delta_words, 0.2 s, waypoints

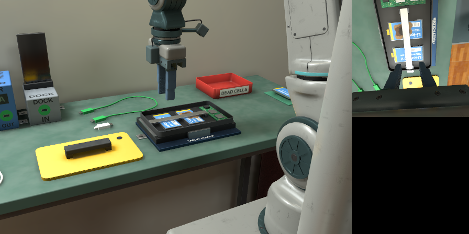R -20 296 808, -1 100 0, 43 1 -90, 36. Base. Camera 409, 1 41 91, 100 -1 0

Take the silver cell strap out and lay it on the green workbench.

R right 28 up 2 away 18 tipaway 0 B500500500
